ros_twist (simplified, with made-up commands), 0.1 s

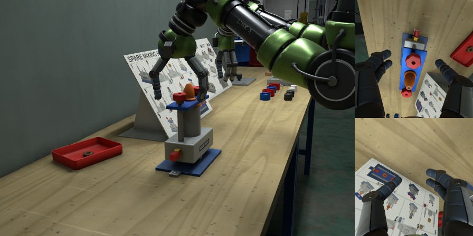R 615 -183 173, 0 0 -100, -86 52 0, 51, tips 0 -35 146, 12 33 147, -12 33 147. L 465 231 195, -2 -1 -100, 92 39 -2, 92, tips 0 55 145, 12 -54 147, -12 -54 147. Base. Camera -89 862 365, 64 -72 -26, -75 -66 -3

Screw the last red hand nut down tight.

right_twist: {linear: {x: 0.000, y: 0.000, z: 0.000}, angular: {x: 0.00, y: 0.00, z: 0.00}}
right_gripper: {position: 0.051}
right_thumb: {thumb_x: 0.000, thumb_y: 0.000, thumb_z: 0.000}
right_index: {index_x: 0.000, index_y: 0.000, index_z: 0.000}
right_middle: {middle_x: 0.000, middle_y: 0.000, middle_z: 0.000}
left_twist: {linear: {x: -0.109, y: 0.011, z: -0.005}, angular: {x: 0.04, y: -0.11, z: 0.04}}
left_gripper: {position: 0.092}
left_thumb: {thumb_x: 0.000, thumb_y: 0.000, thumb_z: 0.000}
left_index: {index_x: 0.000, index_y: 0.000, index_z: 0.000}
left_middle: {middle_x: 0.000, middle_y: 0.000, middle_z: 0.000}
cmd_vel: {linear: {x: 0.000, y: 0.000}, angular: {z: 0.00}}
